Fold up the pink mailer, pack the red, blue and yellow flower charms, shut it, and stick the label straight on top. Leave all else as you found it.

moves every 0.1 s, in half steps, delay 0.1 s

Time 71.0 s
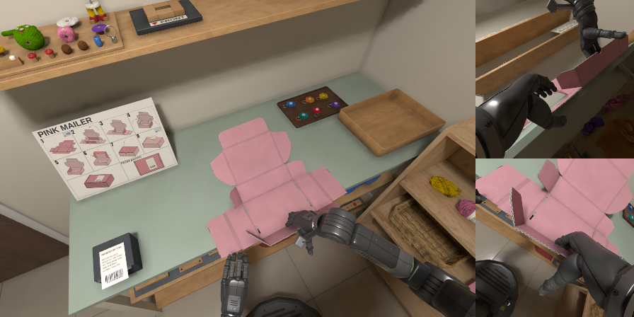C554 R545700307501597477456521587096t515488623i521606624m504607625r487607621l472604602e622676266 L496704285505551586485586451060t515491625i521416625m504416625r488415622l472413609e491676160

R499500501
hold
hold
R505498518i500504498
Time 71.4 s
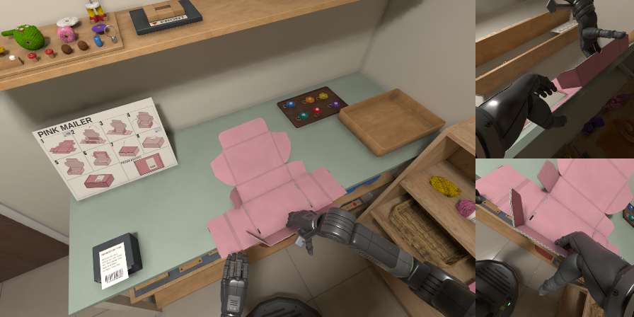C554 R544700307502597477456521587096t515488623i521603625m504606625r487607621l472604602e621676266 L496704286505551586485586451060t515491625i521416625m504416625r488415622l472413609e491676160

R511494538501500501500i500505498
R517494555i500505498
R520498557i500504499
R520502557i500503499
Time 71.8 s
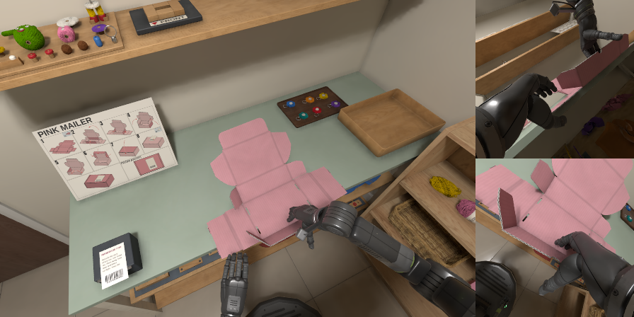C554 R546699313501597478456520588096t515488623i521603625m504606625r487607621l472604602e622674269 L496704286505551586485586451060t515491625i521416625m504416625r488415622l472413609e491676160

R519508556
R514516541
R505524518
R500522503
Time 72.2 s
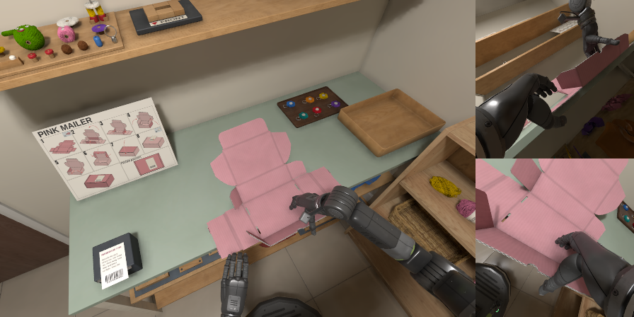C554 R550701324501597478456521587096t515488623i521606624m504606625r487607621l472604602e623672272 L496704286505551586485586451060t515491625i521416625m504416625r488415622l472413609e491676160

Rt500502501
Rt500504501
Rt500505502m500502501
Rm500503501
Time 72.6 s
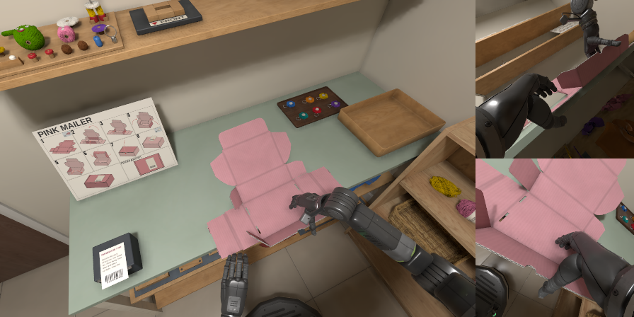C554 R550702324500598480456518588096t515483621i521606624m504605625r487607621l472604602e624672271 L496704285505550586485586451060t515491625i521416625m504416625r488415622l472413609e491677160

Rt500509503 L500510503500502500500
Rt500509503 L507544498504502501500
Rm499504501 L511578497510502501500
Rt500506502m499505501 L516594498516502501500
